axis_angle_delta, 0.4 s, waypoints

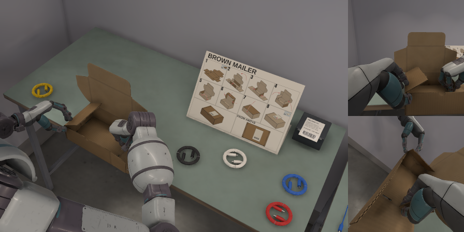R 641 -103 823, 20 -2 -98, 11 99 0, 0, tips 20 40 152, 30 55 152, 6 59 152. L 554 124 891, 45 -51 -73, -89 -22 -39, 25, tips 22 -33 152, 29 -79 154, 6 -78 154. Base. Camera -149 -772 2053, 60 34 -72, 53 -85 3

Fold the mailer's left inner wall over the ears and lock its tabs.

right position: 0.0 0.0 -0.9; rotation: 0.29 0.94 0.20 0.6; thumb: 0.5 3.4 -1.4; index: -0.2 -1.8 -1.0; middle: 0.0 -0.6 -0.3
left position: 0.7 -0.6 -0.7; rotation: 0.90 0.40 -0.14 6.6; gripper: 5.7; thumb: 0.0 1.6 0.2; index: 0.1 -1.8 0.1; middle: 0.0 -1.9 0.1
base: 0.0 0.0 0.0
